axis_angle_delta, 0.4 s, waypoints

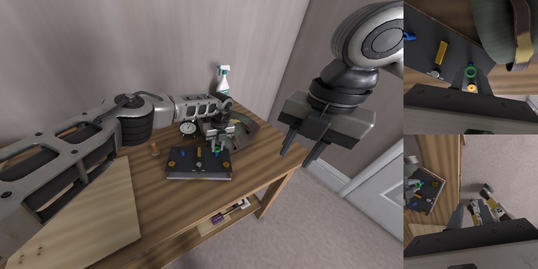R 348 -168 1086, 0 0 -100, -63 -78 0, 34. L 556 -10 881, 0 0 -100, 34 -94 0, 27. Base. Head 6 40. Camera 125 9 1314, 76 8 -64, 10 -99 0

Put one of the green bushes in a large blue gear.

right position: 0.0 0.0 0.0
left position: 0.1 0.1 -0.5; rotation: 0.05 -0.37 0.93 0.6; gripper: 2.1
base: 0.0 0.0 0.0
